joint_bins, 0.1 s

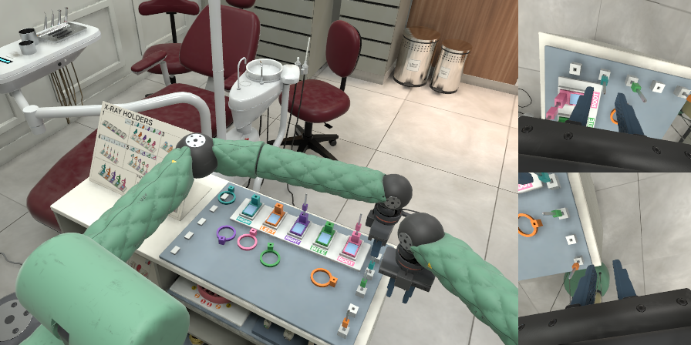R joints 117 68 -109 127 -79 89 -124, 598 -336 198, 0 0 -100, 2 -100 0, 26. L joints 97 3 -94 81 97 -87 -13, 763 -248 143, 0 0 -100, -100 1 0, 34. Torso joints 571. Base. Camera -75 -323 1055, 68 36 -64, 48 -88 1

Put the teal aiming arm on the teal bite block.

128 128 128 128 128 128 128 60 126 128 127 128 126 129 128 79 128 128 128 128
